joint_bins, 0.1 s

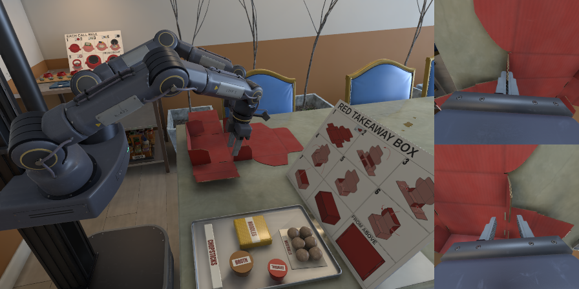R joints -15 73 8 51 -19 77 21, 563 6 65, -24 6 -97, 12 -99 -9, 45. L joints 16 66 19 52 -31 75 6, 602 248 43, -18 -15 -97, 0 -99 15, 2. Torso joints 494. Base. Camera 421 -770 571, 9 85 -52, 99 -14 -5

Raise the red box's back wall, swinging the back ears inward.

128 128 128 128 128 128 128 103 132 115 128 154 124 100 133 1 128 128 128 128
